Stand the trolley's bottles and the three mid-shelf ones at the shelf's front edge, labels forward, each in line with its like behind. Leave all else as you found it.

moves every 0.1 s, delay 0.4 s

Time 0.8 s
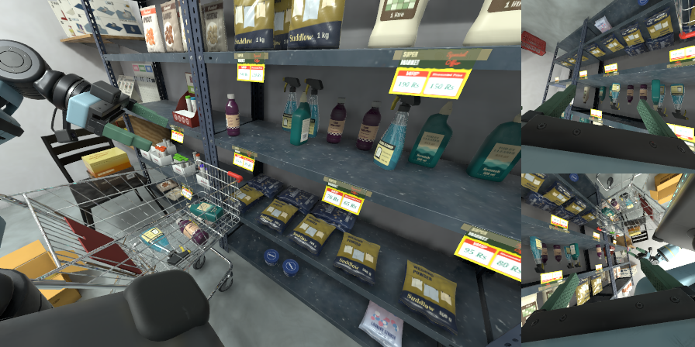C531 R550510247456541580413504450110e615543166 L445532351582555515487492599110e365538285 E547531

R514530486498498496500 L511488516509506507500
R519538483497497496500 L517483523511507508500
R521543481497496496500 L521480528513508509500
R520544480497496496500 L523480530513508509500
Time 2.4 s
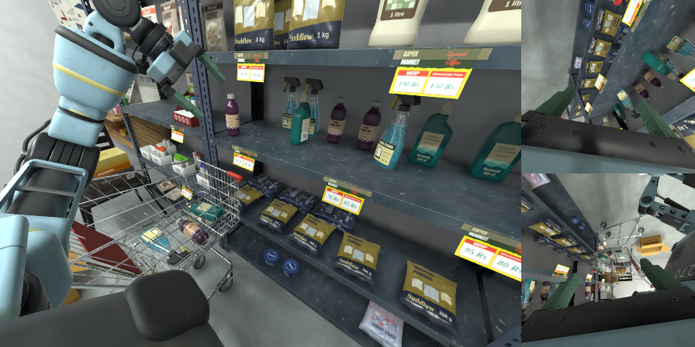C531 R575572222455566560430516430110e594579127 L471519377559576527538444574110e404541335 E547531

R516551484496505489500 L516520494513509509500
R516550484496506489500 L516519494513509508500
R515550483496506490500 L515518495513509508500
R513550482497506489500 L515516496513509508500
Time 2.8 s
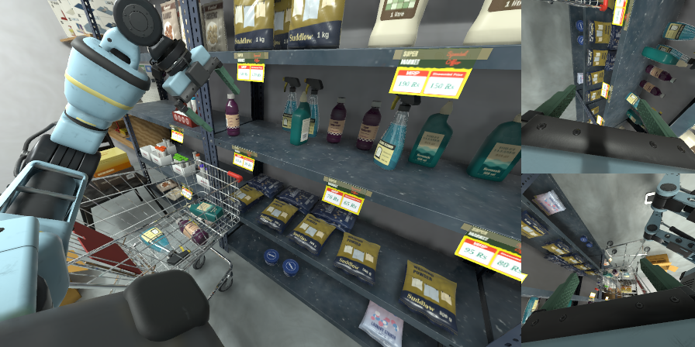C531 R582594216468576557429521433110e582587120 L478527375552578535555438556110e404542335 E547531

R509550481497506489500 L516515497513510509500
R503547479497507489500 L515514497513510509500
R497545477498507488500 L514513498513509508500
R489538476499506488500e439503490 L513513498514509508500
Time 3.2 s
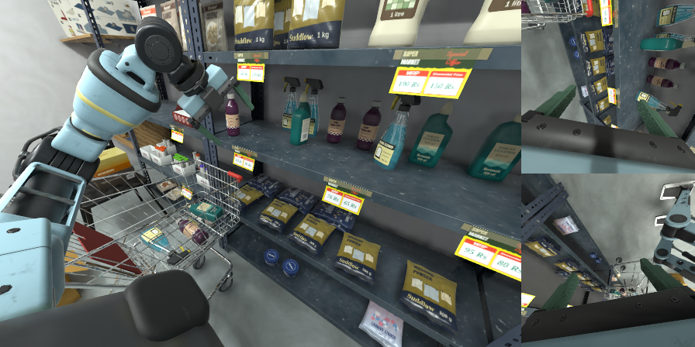C531 R588616208485583554427528437110e567594113 L484534373547576544569437535110e402543334 E547531

R483530478499506489500 L512512499514509509500
R482523482499506490500 L513513499513509509500
R484516486498504492500 L514514499513509508500
R489509491498503494500 L514516499513509508500
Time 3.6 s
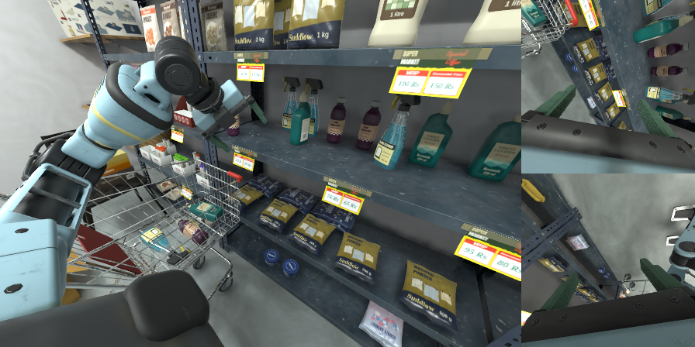C531 R589636199504585552427538443110e546597107 L491540372545573552580442512110e404545335 E547531

R495504495499502496500 L513517499513508509500
R498501498499501498500 L513517498513508509500
L512515498513508508500
L509512499511508507500
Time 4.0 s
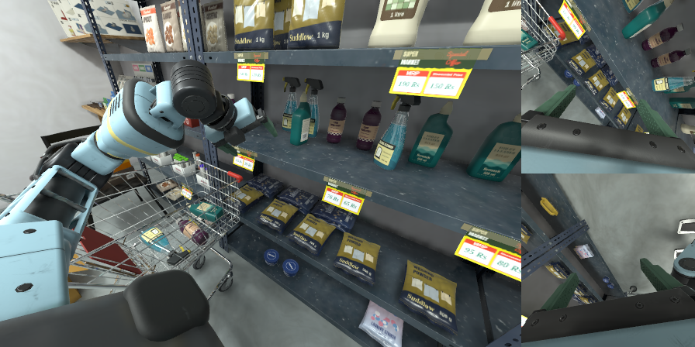C531 R582645192519585549429547447110e523596105 L497546372543567561588453490110e406547336 E547531

L506507500509506506500
L503504500507504504500
L501502500505503503500
hold
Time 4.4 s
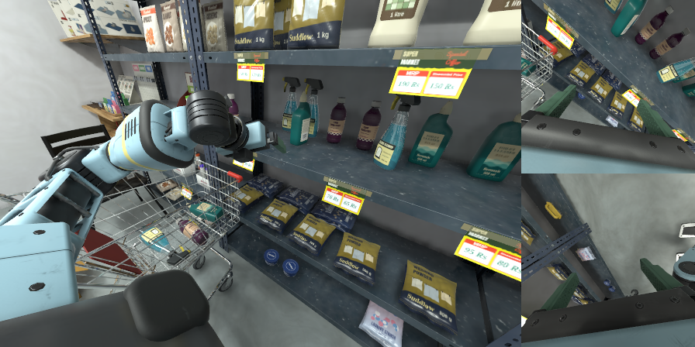C531 R581646191522585548429548448110e519595106 L502553371543560568590468472110e408550337 E547531

hold
hold
R500501500
Re499498501 Le498495499
